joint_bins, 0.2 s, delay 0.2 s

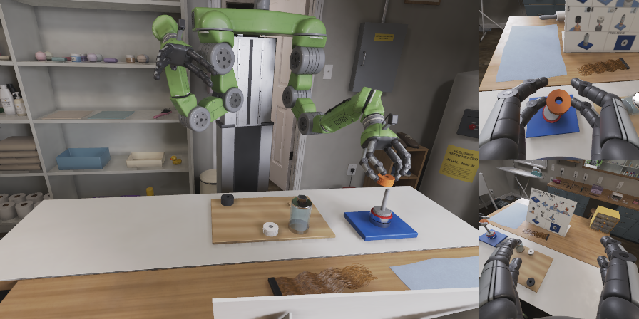R joints 67 -22 80 112 131 -150 131, 378 -344 411, 89 11 -45, 19 -97 15, 126, tips 18 -74 147, 18 74 147, -18 74 147, -18 -74 147. L joints 1 -17 65 76 41 -89 101, 640 149 178, 74 -23 -63, -28 -96 1, 34, tips 18 25 147, 18 -25 147, -18 -26 147, -18 26 146. Torso joints 720. Base. Camera 1125 -434 468, -88 29 -38, 30 95 3

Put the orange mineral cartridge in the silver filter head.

128 128 128 128 128 128 128 255 128 128 128 128 128 128 128 128 128 128 128 128 128 128 128 128 128 128 129 69 128 128 128 128 128 128 128 129 128 128 128 128 128 128 128 128
